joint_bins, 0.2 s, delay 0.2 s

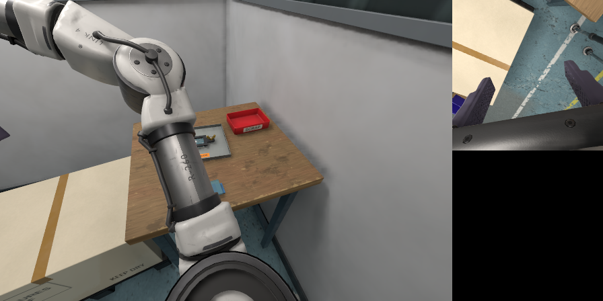R joints -21 123 -77 71 -62 110 -57, 476 470 295, 1 1 -100, -38 -92 -1, 89. Torso joints 573. Base. Head 4 45. Camera 251 6 487, 71 5 -71, 7 -100 0

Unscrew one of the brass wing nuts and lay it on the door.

149 122 127 142 127 120 205 103 128 128 128 128 128 128
